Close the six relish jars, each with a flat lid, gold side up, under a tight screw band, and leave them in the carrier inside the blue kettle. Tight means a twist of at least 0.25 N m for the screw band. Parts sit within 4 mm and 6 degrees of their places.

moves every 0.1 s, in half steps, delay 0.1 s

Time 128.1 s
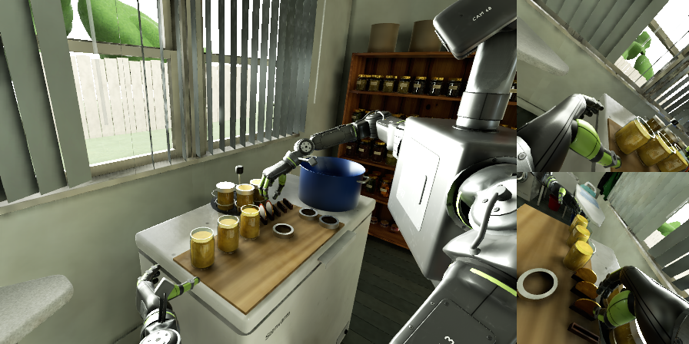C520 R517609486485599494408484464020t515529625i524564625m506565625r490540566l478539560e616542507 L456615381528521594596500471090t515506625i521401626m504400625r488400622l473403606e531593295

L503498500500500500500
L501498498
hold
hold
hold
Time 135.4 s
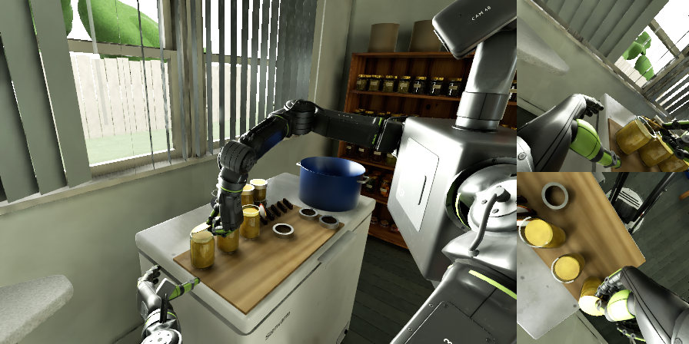C520 R472597412430563534559577476000t515541624i524554625m506554625r490543556l478542551e533531456 L456615381528521594596500471090t515506625i521401626m504400625r488400622l473403606e532594295

R500504503
Rt501509497i499495498m500496498
Rt500503499i500498499m500498499
Rt500499500i500501500m500501500
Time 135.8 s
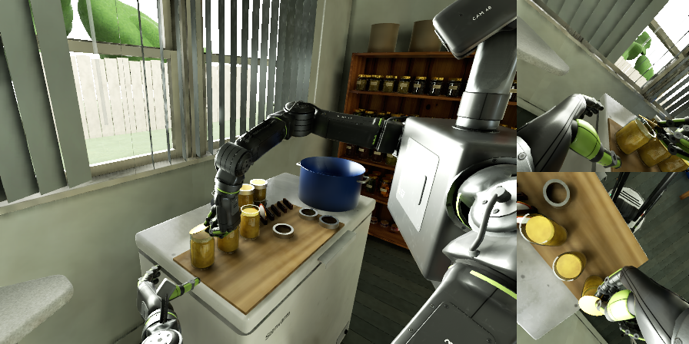C520 R471598412430563534558577476000t515541624i524554625m506554625r490543556l478542551e533531456 L456615381528521594596500471090t515506625i521401626m504400625r488400622l473403606e532594295

Rt500497500i500504500m500503500
Rt500495500i500505500m500505500
Rt500493500i500506500m500506500r500498504l501498502
Rr500499504l500499503
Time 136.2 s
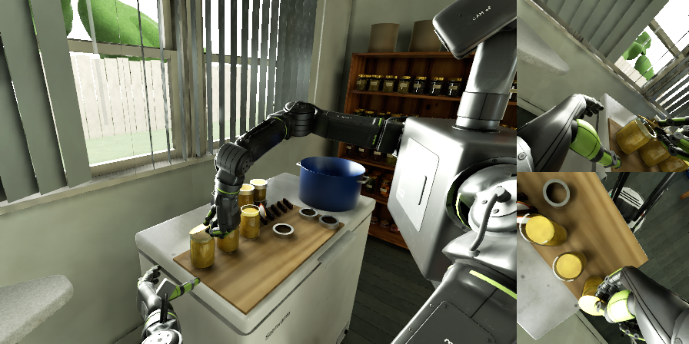C520 R472598412430563534558577476006t515537624i524558625m506558625r490543556l478542551e533531456 L456615381528521594596500471090t515506625i521401626m504400625r488400622l473403606e532594295

Rr500498507l500499504
Rl500499503
Rr500500504l501497504
Rr500500502l501498503
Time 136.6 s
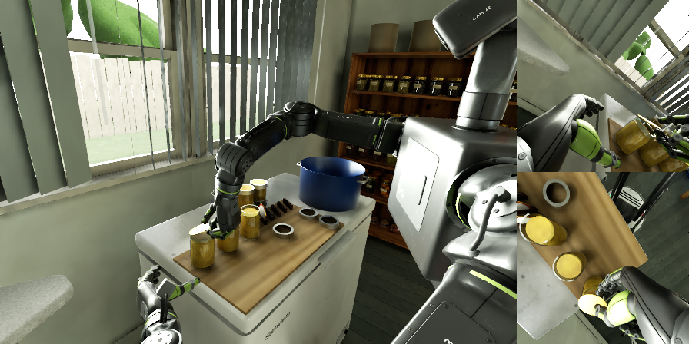C520 R471598412430563534558577476014t515533624i524562625m506561625r490541563l478540555e533531456 L456615381528521594596500471090t515506625i521401626m504400625r488400622l473403606e532594295

Rr500500502l501500504
Rl500500502
Rr500500502
R506498499l500500501e500496497
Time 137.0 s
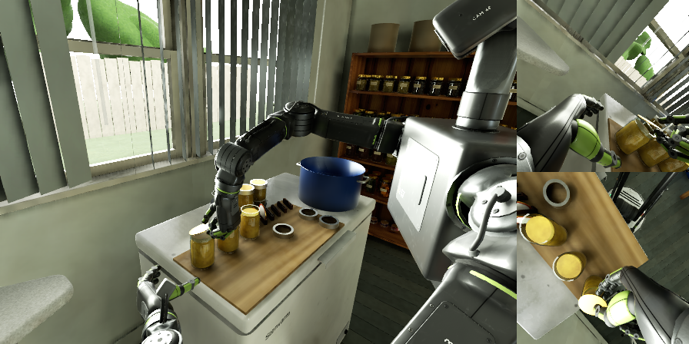C520 R471598412430563534558577476014t515533624i524562625m506561625r490541565l479539559e533531456 L456615381528521594596500471090t515506625i521401626m504400625r488400622l473403606e532594295

R510498497e500494497
R514500495
R519502494t500495500i500504500m500504500
R526500494
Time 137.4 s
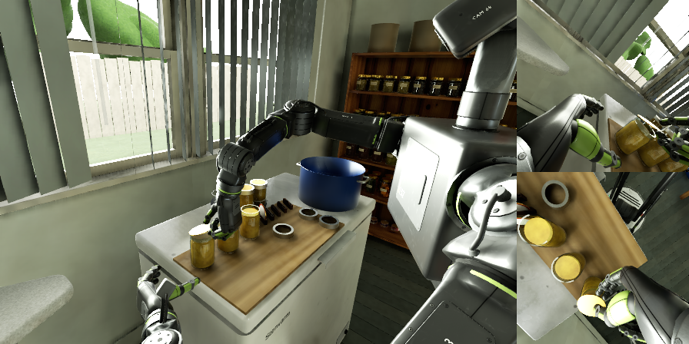C520 R473598411430563534558578476014t515532624i524562625m506562625r490541566l479539560e533530456 L456615381528521594596500471090t515506625i521401626m504400625r488400622l473403606e532593295

R531496498498502499500t500493500i500506500m500507500
R545492516490510493500t500484500i500516500m500516500
R561488539483520485500t500494500i500506500m500506500
R573490563477526481500t500486500i500514500m500514500
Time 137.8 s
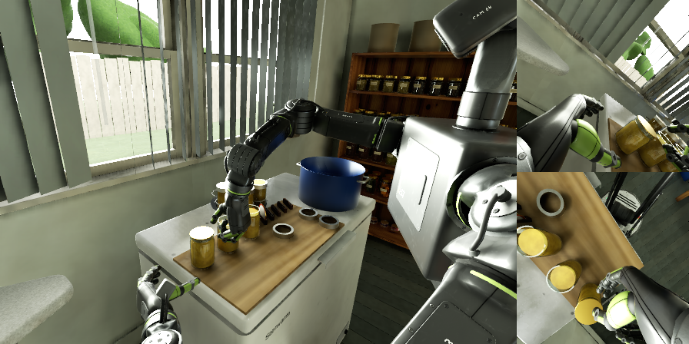C520 R482598413434567534560574469037t515521624i524573625m506573625r490541566l479539560e536530464 L456615381528521594596500471090t515506625i521401626m504400625r488400622l473403606e532593295

R578494579472530477500t500479500i500520500m500520500e563504597
R582494584470534473500t500479500i500521500m500521500
R582494584470534473500
R582496584470534473500
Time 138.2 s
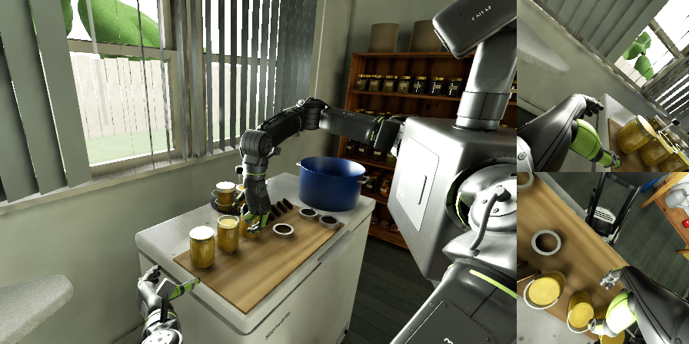C520 R497597427452582532561557445074t515503624i524592626m506592626r490541566l479539560e547531480 L456615381528521594596500471090t515506625i521401626m504400625r488400622l473403606e532594295

R582498584470534473500t500498500
R577504581470534473500e601518566
R574516576470534473500 L503498502
R560542563470534473500 L509498519
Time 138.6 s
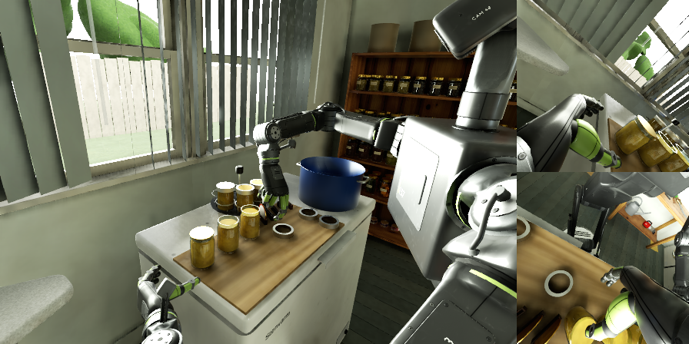C520 R517598447479596518551527418084t515497624i524596625m506596625r490541566l479539560e574537500 L456615381528521594596500471090t515506625i521401626m504400625r488400622l473403606e532594295

R545566550472532474500 L513496539e494498515
R530570537478526479500 L519498556
R518558523485516487500 L519498558
R511536508494508495500 L516500539
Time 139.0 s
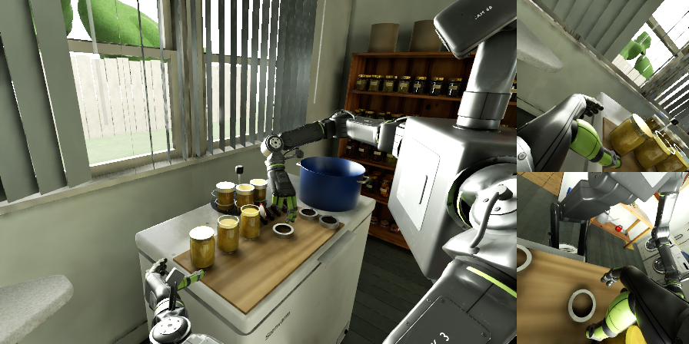C520 R527612457498600502534502406084t515497624i524596625m506596625r490541566l479539560e582544503 L459615391528521594596500471090t515506625i521401626m504400625r488400622l473403606e531594299

R506514499 L510496517500500500500
R502502497
R502500497501500498500 L501498498
R501498498
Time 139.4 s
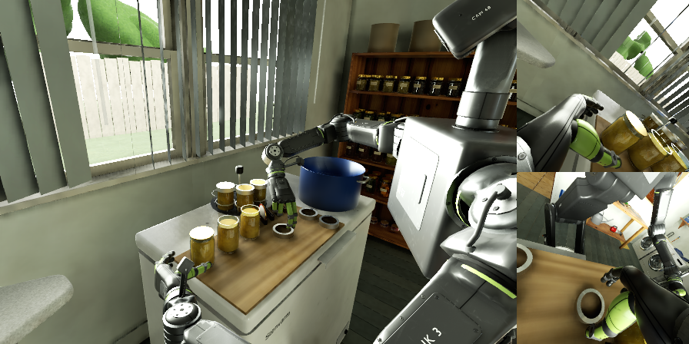C520 R528616458500600500532500405084t515497624i524596625m506596625r490541566l479539560e583545503 L460615395528521594596500471090t515506625i521401626m504400625r488400622l473403606e531595300

R501498498500500500500
hold
hold
hold
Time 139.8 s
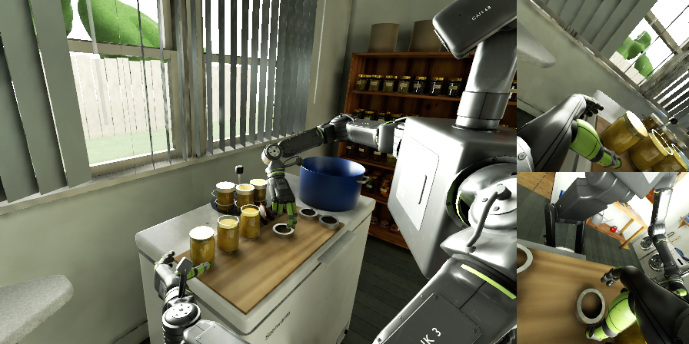C520 R528616458500600500532500405084t515497624i524596625m506596625r490541566l479539560e583545503 L460615395528521594596500471090t515506625i521401626m504400625r488400622l473403606e531595300

hold
R501498496
R499498494
hold
hold
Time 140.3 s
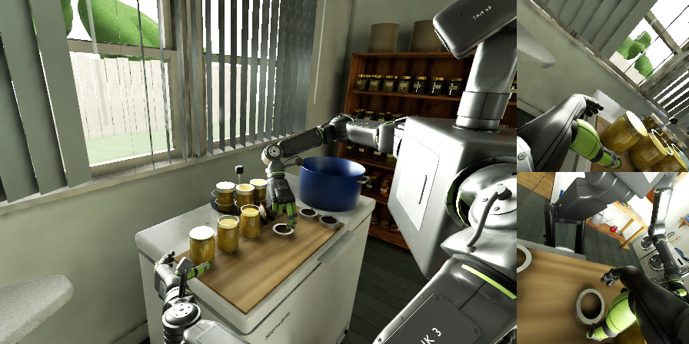C520 R527616457500600500532500405084t515497624i524596625m506596625r490541566l479539560e582545503 L460615395528521594596500471090t515506625i521401626m504400625r488400622l473403606e531595300

hold
R502506497 L508498513t500498500r500501500l499498499
R502518497t500501500i500499500m500499500 L512498531t500493501i500503501m500502500r500502500l499499500
R501528498 L516498549t500497501i500501500m500501500
R501532498 L519498558t500490502i500506501m500503500r500504500l500501500
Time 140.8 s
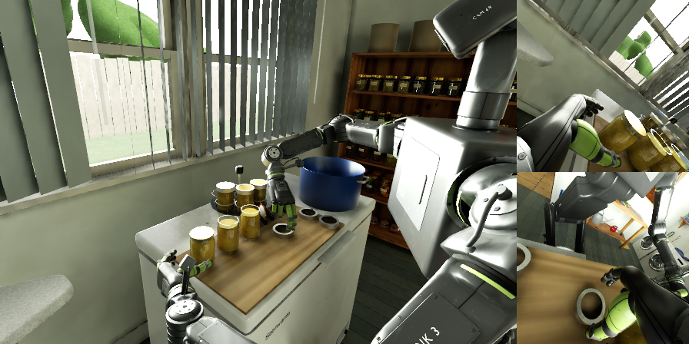C520 R527619457500600500532500405083t515498624i524596625m506596625r490541566l479539560e581547503 L462615400528521594596500471086t515502625i521402626m504401625r488401622l472403606e530595303

R501530498t500506501i499496501m500497500r500500499l500500499 L519500556t500500499i500502499m500504500
R501524498t500503500i500497500r500499500 L517502545i500502500m500505500r500504500l500502501
R502518497t500507500i500496500m500497500r500500499 L512502531i500501499e495500521
R501512498t500502500i500497500m500495500r500499500l501500500 L509502519t500495499i500507500m500508500r500508500l500506503e494498515
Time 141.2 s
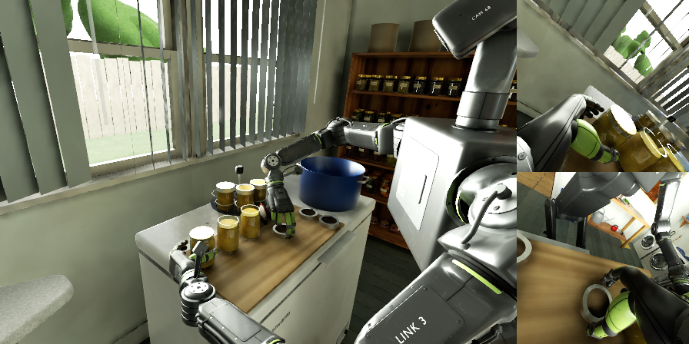C520 R527625457500600500532500405077t515501625i524593626m506593625r490541566l478539559e580549502 L465616410528521594596500471079t515499625i521406626m504405625r488405622l473404606e530596308

R501506498t500503500i500499500m500497500 L504500508t500489500i500510500m500512500r500511500l500509503
Rt500512500i499493500m500493500r500500499l500500499 L503500502t500488500i500511500m500512500r500511500l500511502
Rt500503500i500496500m500495500r500501500l500500501 L503498500t500489500i500510500m500512500r500511500l500513501
Rt500498500i500500499m500499500 Lt500502500i500510500m500499500r500499500l500510500
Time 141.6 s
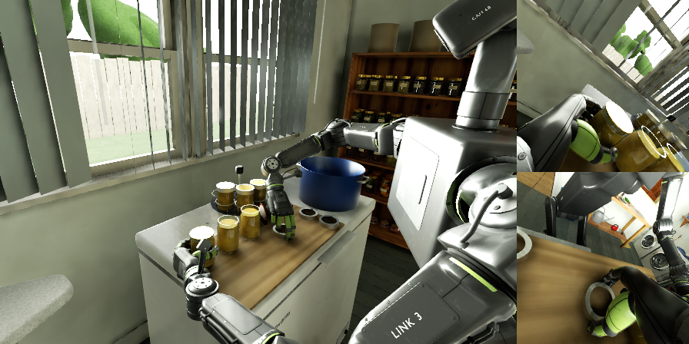C520 R527627457500600500532500405068t515506625i524589625m506589625r490540565l479539559e580550502 L465617414528521594596500471063t515493624i521416626m504416626r488415622l473415610e529596310

Rt501512499i500494500m500493499r500500499l501500500 Lt500491500i500503500m500502499r500501499l500501500
Rt502529497i499488500m500488498r500500497l501500497 Lt501475497i500508499m500505498r500502499l500498500
R502494497t502539493i499482499m500483497 Lt502460493i500514498m500510498r500505499
R502482497t502536494r500500497e497488500 Li500516498
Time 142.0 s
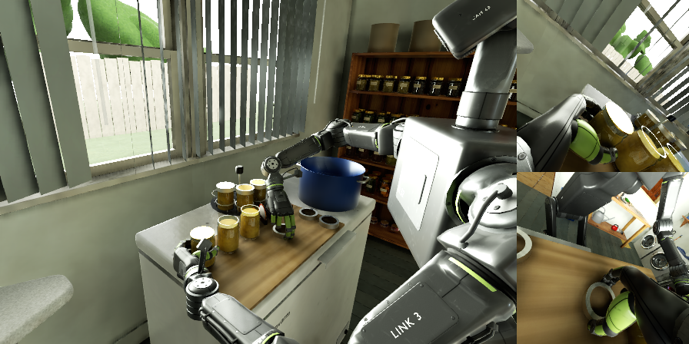C520 R527627457500600500532500405065t516507624i524588625m506588625r490540564l479539558e580550502 L466617414528521594596500471061t515492624i521417626m504416625r488415621l473419610e529596310

R500462497500496500500t502537493i498479499m500480497r500500497l501500497 L501496498t502462492i500519497m500514498r500506500l500501500
R493430490500488500500t502536493i498480498 L502494497
R489404482500478500500t502534494i498481499m500481497r500500497 L505492496
R484390474500468500500t502532495i499483499m500483497r500500497l500500498 L510490493t503463492
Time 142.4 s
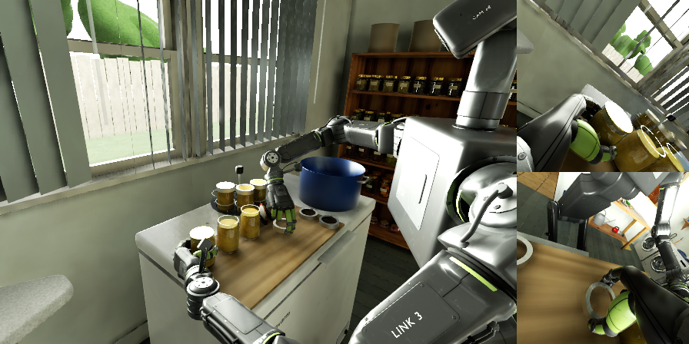C520 R526616456500600500538500408065t515508625i524587625m506587625r490540561l480539555e579545502 L466617414528521594596500471059t515491624i521417626m504416625r487415621l472419610e529596309

R477390466502460501500t501530495i499485499m500484497l500500498e447462481 L517490490
R465412450502458501500t501529496m500485498r500501498l500501498e424462462 L525492486
R452442433501458498500t501528496i498486499m500486498r499501498 L532494483
R437472417501458498500t501527496l500501499 L537494480
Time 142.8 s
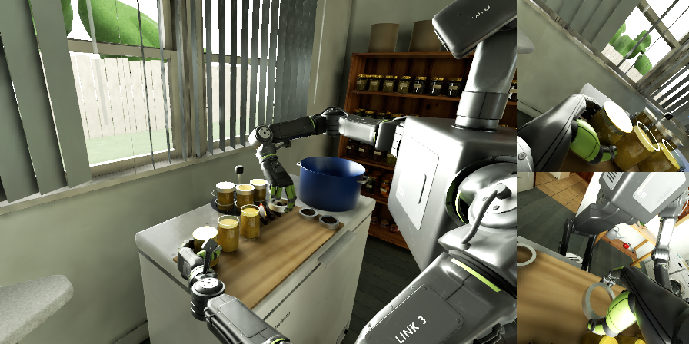C520 R521597449499600500560501420065t515507625i524587625m506587625r491540558l479539553e569539498 L469616412528521594596500471059t515491624i521417625m503416625r487415622l472419610e530596306

R426492407500458500500t501526497i498487500r499501499l500501499 L542496479
R424498400500458500500m500487498 L544494480
R425498399502460501500r500502499l500501499 L544494480
R427498400502460501500e411496361 L540496482e511500468
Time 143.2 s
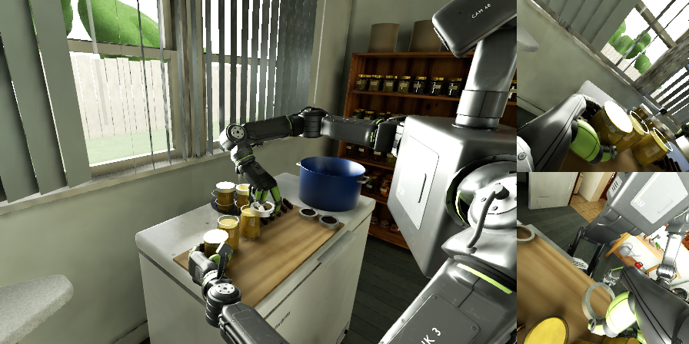C520 R505593430500600500582500443065t515507624i524587626m506587625r490541557l479541552e545539479 L478616408528521594596500471059t515491624i521417625m503416625r487415622l472419610e534596297

R429498407500460503500t502529496i499486499m500486498e426494347 L536496484e509502474
R439502421500466503500t502532495i499484499m500484497l500501500e446502357 L528498488501502498500e509502481
R456506441500474503500t502533494m500483497 L520498492e507500490
R477508471500486503500t502533495 L512498497e507502497
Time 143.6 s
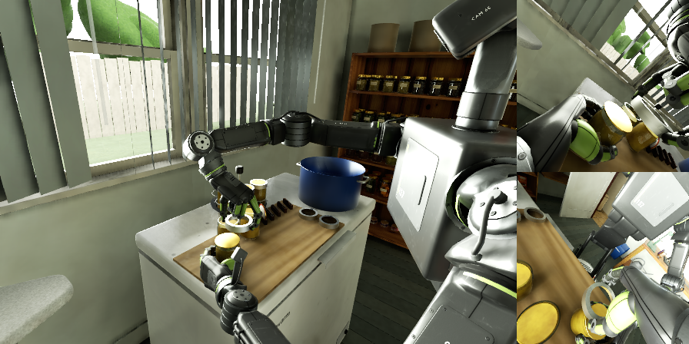C520 R489594408500600500596500471065t515507624i524587626m506587625r490543556l478542551e528539442 L485616404529520594596500471059t515491624i521417625m503416625r487416622l472419610e537596290

R493506493t502532495m500484497 L507500500e504504501
Rt502531496
Rt502530496i498485499m500485498 L503500502
R503498502t502529496i498486499
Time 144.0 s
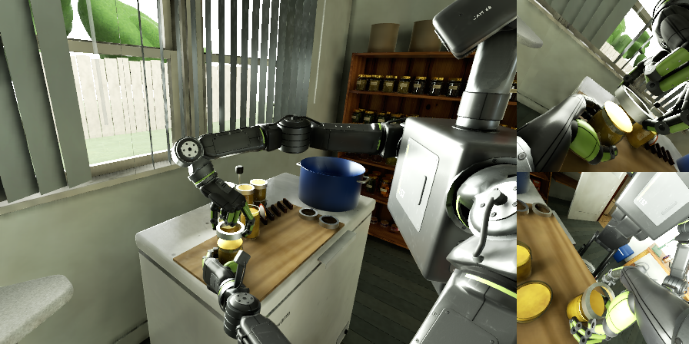C520 R486595405500600500597500475065t515507624i524587626m507587625r490543556l478542551e528540439 L486616404529520594596500471059t515491624i521417625m503416625r487416622l472419610e538597290

L503498500
Rt502528496m499486498
Lt501463492i499520497m501514497r501506500
Rt502527497m500486498
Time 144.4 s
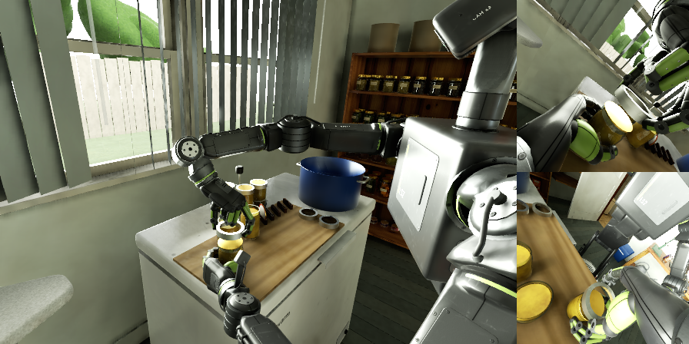C520 R486595405499600500597501475065t515507624i524587625m506587625r490543556l478542551e528540439 L486616404529520594596500470059t516491624i521417625m503416625r487415622l472419610e538597290

hold
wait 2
Rt501530496
R506498505t501532495i499485499m500485497
hold
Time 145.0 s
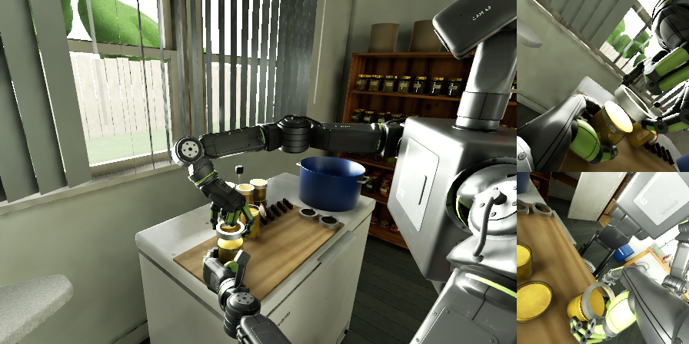C520 R486595406499600500597501475065t516507624i524587625m506587625r490543556l478542551e528540439 L486616404529520593596500470059t515491624i520417625m504416625r488415622l472419610e538597290

hold
hold
R503506500
R506520499
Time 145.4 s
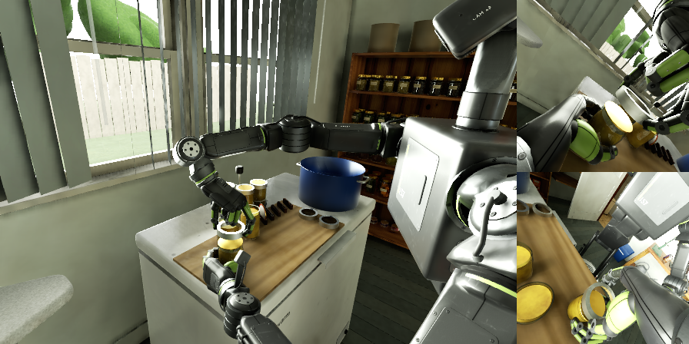C520 R487596406499600500597501475065t515507624i524587625m506587625r490543556l478542551e528540439 L486616404529521594596500470059t515491624i520417625m504416625r488415622l472419610e538597290

R506530499500498497500t501530496m500485498
R504532501
R503528500500500500500t501529496i498486499m500486498
R504522501
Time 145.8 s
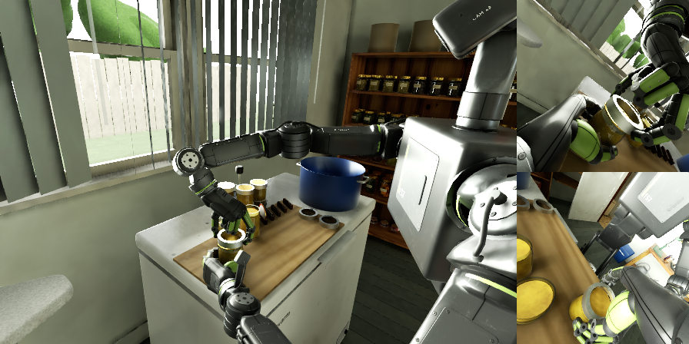C520 R487603406501600500597499476065t515507624i524587625m506587625r490543556l478542551e528544438 L486617404529520593596500470059t515491624i520417625m504416625r488415622l472419610e538597290

R504512501500522500500t502530496i498485499m500485498
R503502502500560500500
R504496505502586501500
R504498505500596500500t503528497i499487499m500486498
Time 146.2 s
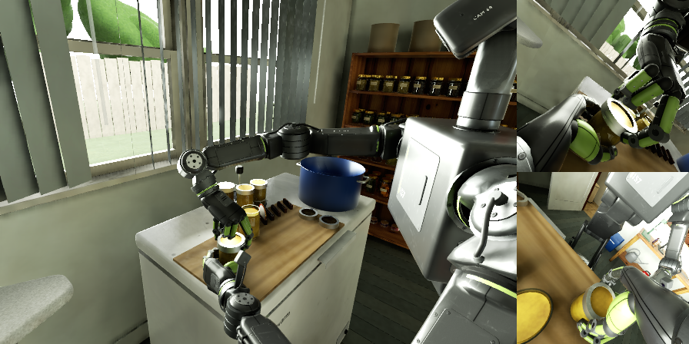C520 R487604405500600500586500449065t514507624i524586625m506587625r490543556l478542551e529546443 L486617404529521593596500470059t515491624i520417625m504416625r488415622l472419609e538597290

R504500505499596502500t504527497
R504500505499596502500
R504500505500598500500m500486498
R504502505500598500500
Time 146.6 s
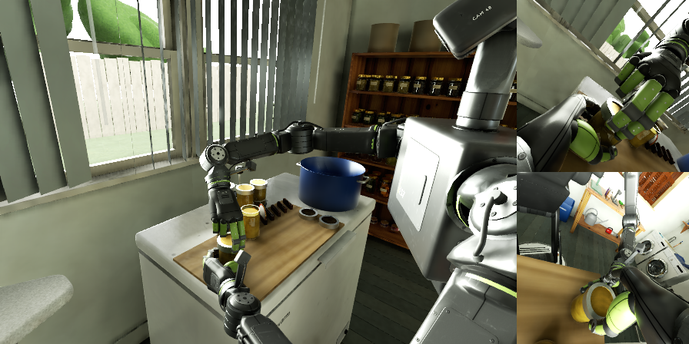C520 R487605405500600500532500405065t514508624i524587625m506588625r490543556l478542551e537548465 L486617404529521593596500470060t515491624i520417625m504416625r488415622l473419609e538597290

R504502505500596500500
R504502505500594500500
R505502504502590501500
R505502504500580500500
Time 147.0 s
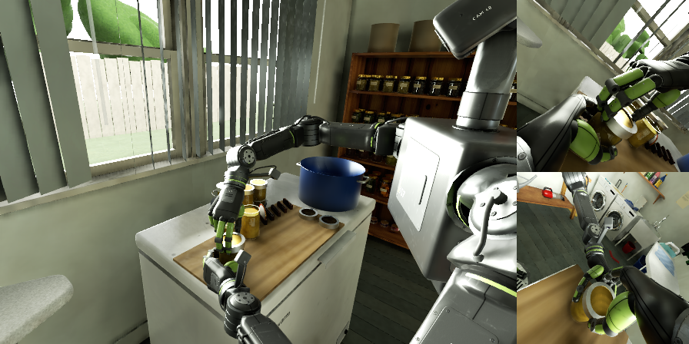C520 R487605406500600500455500411065t516508625i524588625m506588625r490543556l478542551e547543481 L486617404529521593596500470060t515491624i520417625m504416625r488415622l473419609e538597290

R505502504500568500500
R506502505501564498500
R506502502501566498500
R506504502501576498500t501526497i498484500m500484498
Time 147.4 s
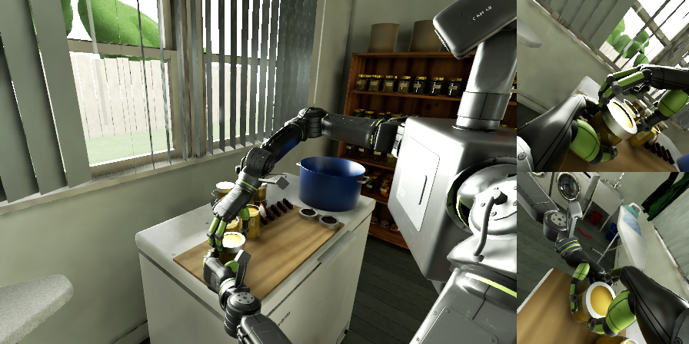C520 R487605406500600499417500444065t516509625i524588625m506589625r490543556l478542551e548538482 L487617405529521593596500470060t515491624i520417625m504416625r488415622l473419609e538597291

R506504502501586498500
R505504504501594498500
R505504504504596498500t501527496i498483499m500483498
R505504504504586498500t500530495m500483497
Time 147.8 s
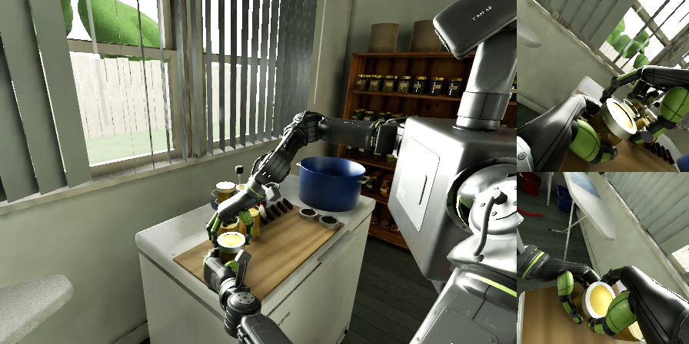C520 R487605406500600499400500507065t517508625i524588625m506588625r490543556l478542551e542542474 L487617405529521593596500470060t515491624i520417625m504416625r488415622l473419609e538597291

R503504502503562500500t500532495i498481499m500481497
R505504504501542498500m500482497
R505504504501534498500
R505504504501534498500t499532495i497483499
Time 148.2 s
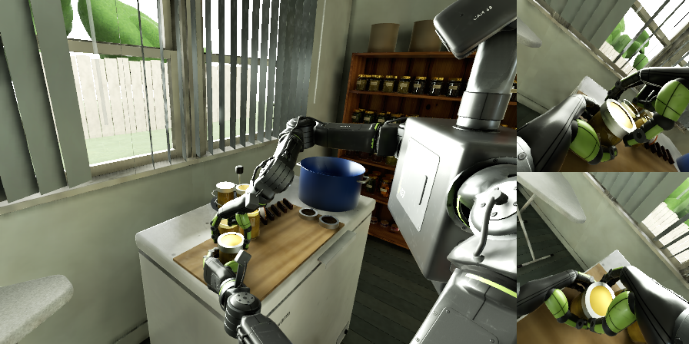C520 R487605405499600499408500540065t517508625i525587625m507588625r490543556l478542551e538544468 L487617405529521593595500470060t515491624i520417625m504416625r488415622l473419609e538597291

R505502504502532497500 Lt503462492m500513498l499501500
R505502504502532497500
R505504504501550498500t498525497i498487500m500487499
R505504504501576498500t498520498i498489500m500489499
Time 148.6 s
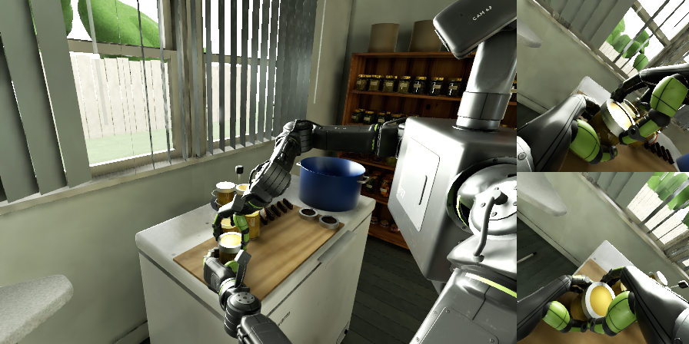C520 R487605405499600500425500567065t517508625i524587625m507588625r490543556l478542551e534547460 L487617405529521593595500470060t515491624i520417625m504416626r488415622l472419609e538597291

R503502502501592498500t497515499i499492500m500491499
R503502502501596498500t497513499i499493500m500492499
R505504504501596498500t498513499m500493499
R505504504500596497500t499515499
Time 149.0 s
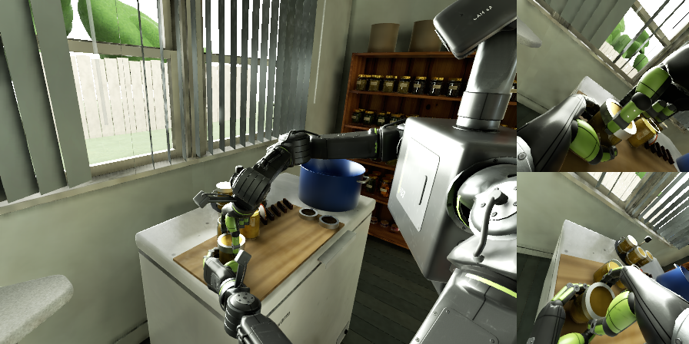C520 R487605405500600500485500599066t515506624i524587625m507587625r490543556l478542551e530550445 L487617404529521593595500470060t515491624i520417625m504416626r488415622l472419609e538597291

R505500504501590498500
R506500502501556498500m500494500
R506500502500520500500t500515500
R505500504
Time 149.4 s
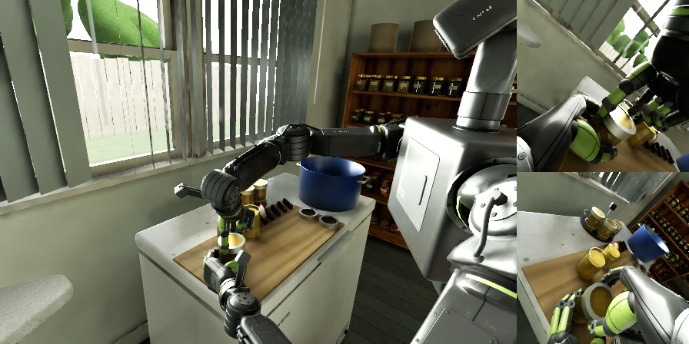C520 R487605405500600500527500596066t515506624i524586625m507587625r490543556l478542551e528545437 L487617404529521593595500470060t515491624i520417625m504416626r488415622l472419609e538597291

hold
Rt500511500i499496500m500496500e498492496
R503498502t500504500i500499500m500499500
R502496504t500499500i500501500m500501500
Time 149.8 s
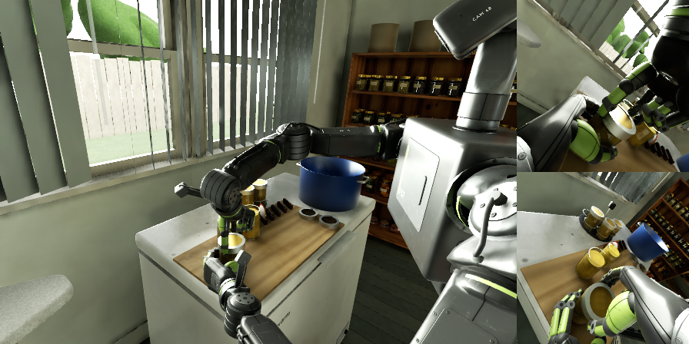C520 R487605405500600500527500596067t515505624i524586625m507587625r490543556l478542551e528544437 L487617404529521593595500470060t515491624i520417625m504416626r488415622l472419609e537597290

R502494504t500497500i500504500m500504500
Rt500496500i500506500m500506500
R503496502500496500500t500493500i500509500m500509500r500499502l501498502e500492500
R503498500500484500500t499494500r500498506l500499503e500484503 Lr500506499l501502500
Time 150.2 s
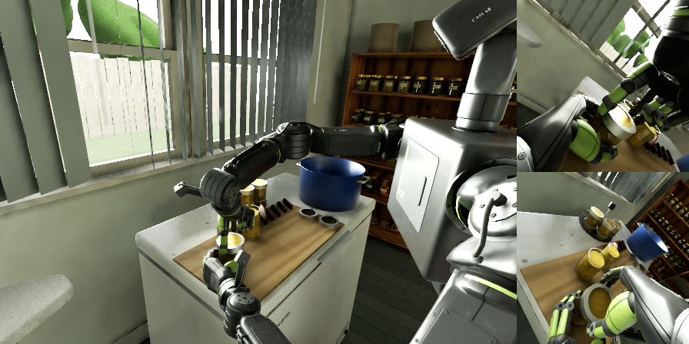C520 R487605406500600500527500596076t515500624i525591625m507591625r490543556l478542551e528544437 L486616404529521594596500470059t515491624i520417625m503416626r488416622l472419609e537597290

R503498500500454500500i499504500r500499505l500499504
R503496502500426500500t500501500m499501500r500499503l500499503
R502496504499408502500r500500502l501498504e509466549
R503496502497402500500r500500502
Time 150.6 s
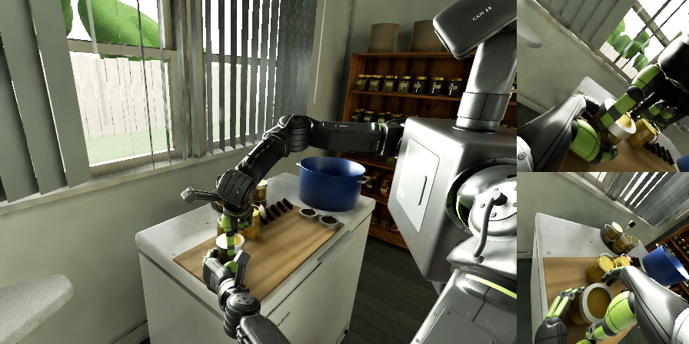C520 R487605406500600500486500599086t515496624i524596625m507597625r490541561l478540555e528539442 L486616404529520594596500470059t516491624i520417625m503416626r487416621l472420609e537597290

R504498501498400499500r500500502l501499504
R504498501500398500500r500500502l500500502e525472568
R503498502499398502500r500500502
R503498502499398502500r500500502l500500501e540480581
